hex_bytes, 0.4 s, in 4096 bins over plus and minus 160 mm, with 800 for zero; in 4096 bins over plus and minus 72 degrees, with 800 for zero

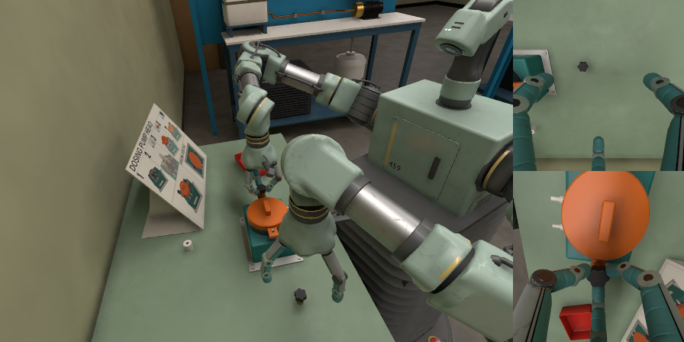R -22 523 613, 0 100 0, -98 0 20, 22, tips 0 -19 146, 16 10 146, -17 9 146. L 58 460 305, 0 100 0, 66 0 -75, 125, tips 0 71 147, 61 -35 147, -61 -35 147. Base. Camera 669, -4 60 80, 100 7 0

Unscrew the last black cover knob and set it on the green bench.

7FC7FD7FF7FF801718F348008008008008008008008008008008008008008008001DC800800800800800800800800800800800800
